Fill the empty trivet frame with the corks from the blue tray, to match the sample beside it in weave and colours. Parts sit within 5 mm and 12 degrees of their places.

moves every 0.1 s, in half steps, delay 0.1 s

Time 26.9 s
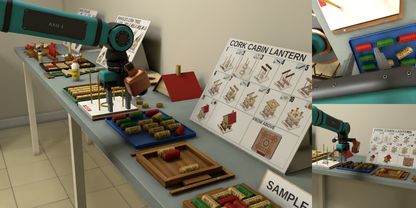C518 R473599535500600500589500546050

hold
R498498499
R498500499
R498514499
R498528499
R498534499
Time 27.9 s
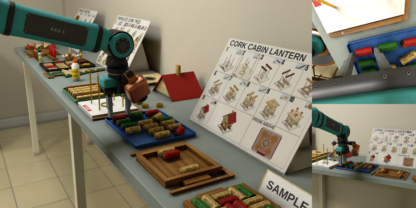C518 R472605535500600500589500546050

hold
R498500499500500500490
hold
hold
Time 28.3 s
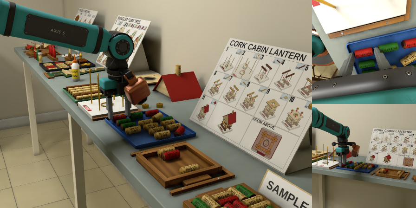C518 R472605535500600500589500546043

hold
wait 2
R498474499
R499452496
R508436479
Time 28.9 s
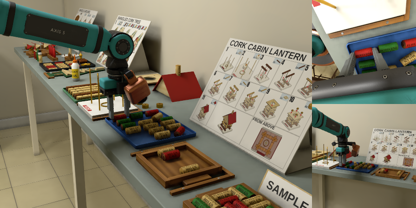C518 R472603535500600500589500546043

R521438456
R546452415
R567466378
R582480349
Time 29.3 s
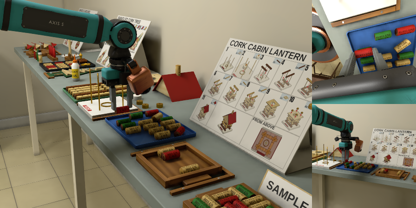C518 R478595525499600501589500546043

R590490337
R591496331
R592498329
R593498327
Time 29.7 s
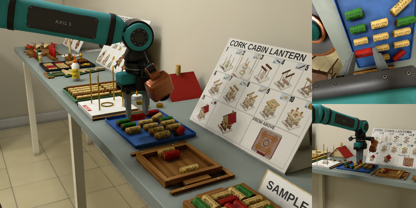C518 R494593497499600501589500546043

R593500327
R593498327
R592502329
R588508336
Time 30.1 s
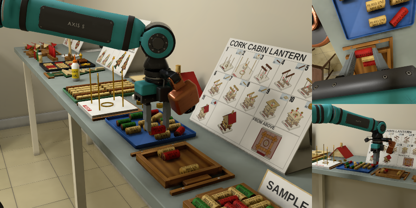C518 R506594475499600501589500546043

R579518350
R562522381
R544520413
R525512449
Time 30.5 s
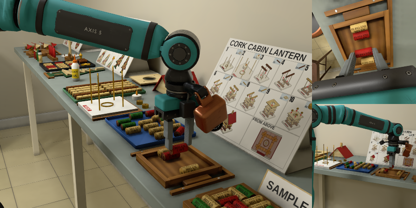C518 R517597454499600501589500546043

hold
hold
hold
hold
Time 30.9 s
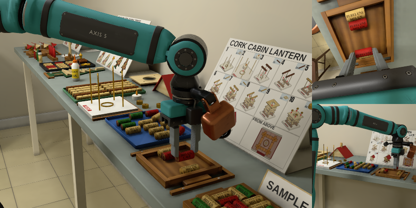C518 R519598451500600500589500546043

R498498499
R498500499
R498514499
R498530499
R498536499
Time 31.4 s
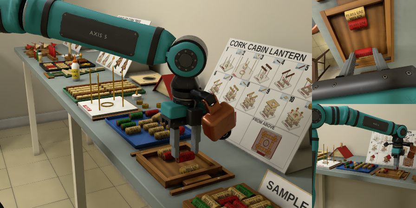C518 R519599451500600500589500546043

R498534499
R498522499
R498514499
hold
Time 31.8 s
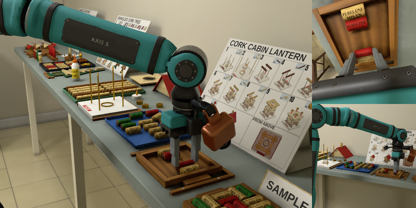C518 R519604451500600500589500546043

R498502501500500500510
R498502501498500499507
hold
hold
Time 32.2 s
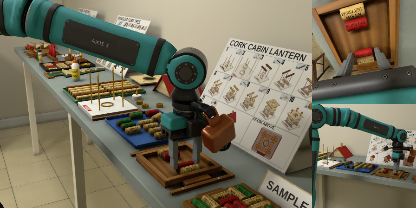C518 R519605451500600500589500546050

hold
hold
R498482499
R497466503
R489452517
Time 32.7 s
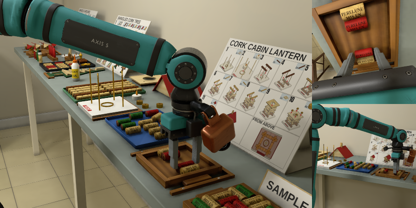C518 R519604451500600500589500546050

R476448541
R453456580
R433466616
R416480644
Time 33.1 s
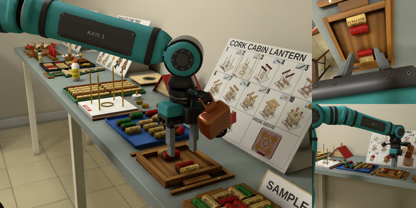C518 R516597458500600500589500546050

R409488655
R405494660502500501500
R405496660
R404498662
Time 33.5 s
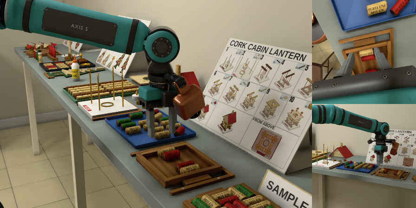C518 R502595481500600499589500546050

R405500660
R409508653
R417516640
R434520612
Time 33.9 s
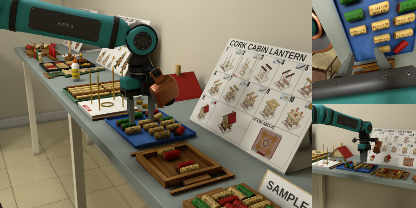C518 R489596505500600499589500546050

R451518581
R471512548
hold
hold
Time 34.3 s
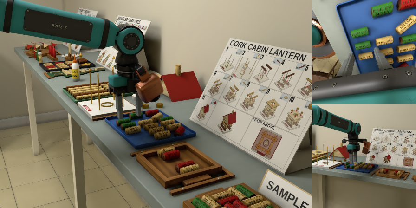C518 R481599518500600499589500546050

hold
hold
hold
R498514499
R498530499
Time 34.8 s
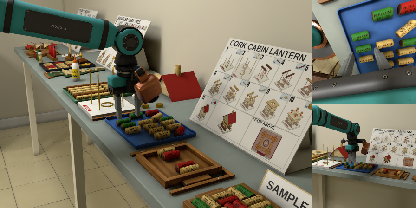C518 R481599519500600500589500546050

R498536499
R498530499
R498518499
R498510499
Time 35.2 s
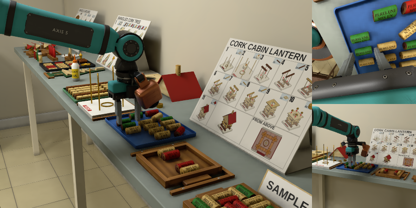C518 R481604519500600500589500546050

hold
hold
R498498499500500500490
hold
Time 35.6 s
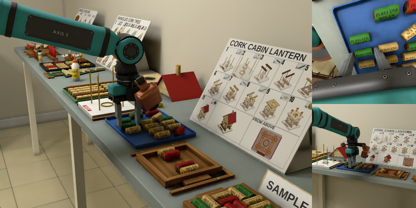C518 R481605519500600500589500546050

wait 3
R498498499501500498497
hold
hold
R498498499500500500500
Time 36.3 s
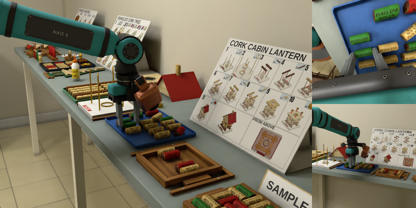C518 R481605519500600500589500546043

hold
hold
hold
hold
R498474499
